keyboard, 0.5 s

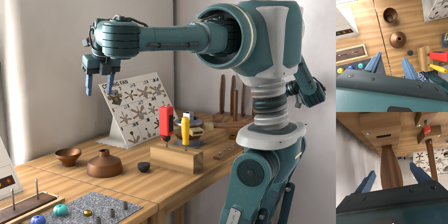R 471 438 2055, -74 49 46, -50 6 -86, 94. L -226 255 1380, -17 94 29, 86 0 50, 58. Base. Camera 1358, 0 23 97, 100 1 0

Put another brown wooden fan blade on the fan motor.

R> d3 f5 w9 k2 e3 j2
